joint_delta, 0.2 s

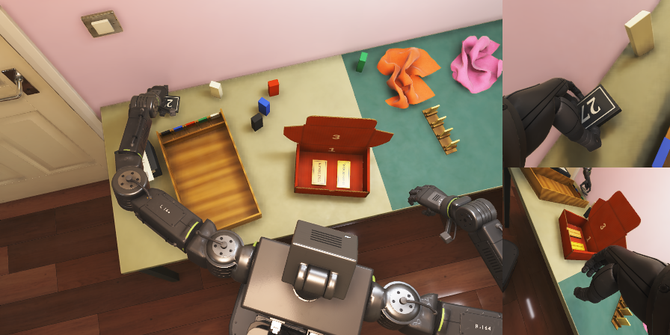R joints 80 91 -77 132 106 -57 -24, 371 -259 173, 0 0 -100, 50 87 0, 29, tips 12 19 104, 17 60 105, 3 60 105, -10 60 102, -23 62 92. L joints 75 77 -93 64 95 -36 -1, 531 603 51, 0 0 -100, -98 -21 0, 37, tips 13 -6 96, 13 -73 96, 5 -38 53, -8 -35 47, -18 -35 43. Torso joints 639. Base. Camera -28 59 1448, 28 13 -95, 29 -96 -5

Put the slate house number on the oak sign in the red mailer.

R500501500500500501499499t500500500i500500500m500500500r500500500l501501500 L526514509519480467513485t500490499i501510499m500500500r500500500l500501501 B500500500
